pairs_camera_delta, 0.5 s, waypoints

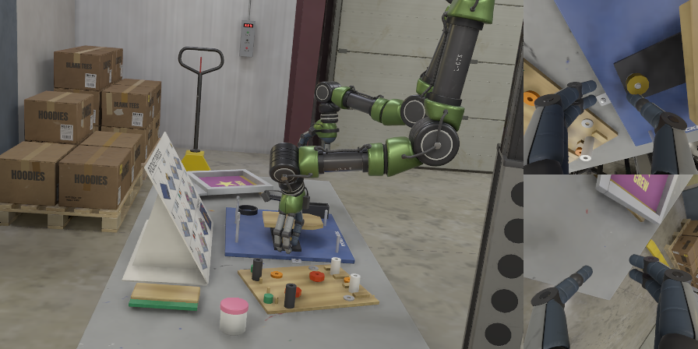R 168 -68 2155, -45 72 52, -61 -68 41, 52, tips 0 -35 145, 12 34 146, -12 34 147. L 70 176 1564, -7 97 24, 46 -18 87, 42, tips 0 32 146, 12 -28 146, -12 -27 146. Base. Camera 587, 8 -97 -24

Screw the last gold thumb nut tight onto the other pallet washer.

R: position x=-2 y=+0 z=+0 rotation rx=+0.0 ry=+0.0 rz=-0.1 grip=-1 thumb thumb_x=+0 thumb_y=-1 thumb_z=+0 index index_x=+0 index_y=+0 index_z=+0 middle middle_x=+0 middle_y=+1 middle_z=+0 | L: position x=-28 y=-9 z=+26 rotation rx=+0.0 ry=-0.2 rz=+0.1 grip=-5 thumb thumb_x=+0 thumb_y=-4 thumb_z=+0 index index_x=+0 index_y=+0 index_z=+0 middle middle_x=+0 middle_y=+0 middle_z=+0 | base forward=+0 left=+0 turn_left=+0.0
